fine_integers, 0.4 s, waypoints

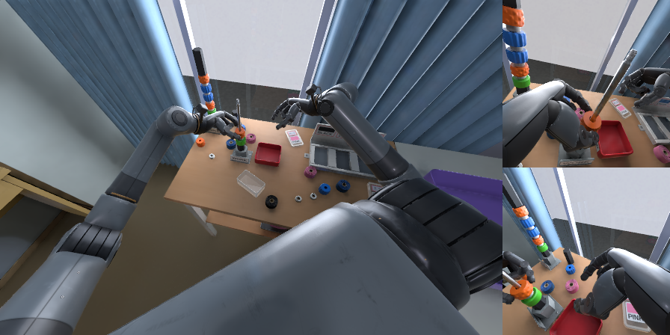R 506 -349 152, 14 67 -73, 93 -33 -13, 21, tips 17 21 124, 26 72 125, 6 44 74, -13 40 66. L 537 -197 141, -46 -63 -62, -85 51 11, 20, tips 17 -20 124, 26 -69 125, 6 -45 64, -14 -43 56. Base. Head -27 56. Camera 113 -33 579, 50 -26 -83, -46 -89 0
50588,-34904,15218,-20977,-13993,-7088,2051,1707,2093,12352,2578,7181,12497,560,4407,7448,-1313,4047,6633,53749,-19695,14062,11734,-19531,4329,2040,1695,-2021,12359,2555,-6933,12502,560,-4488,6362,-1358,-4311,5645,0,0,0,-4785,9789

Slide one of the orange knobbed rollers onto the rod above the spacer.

50601,-34896,15276,-21084,-13830,-7160,2065,1717,2084,12354,2610,7105,12494,560,4412,7432,-1324,4025,6591,53748,-19692,14091,11738,-19520,4357,2474,1663,-1769,12360,2564,-7237,12525,560,-4493,6358,-1339,-4224,5638,41,0,-5,-4758,9784
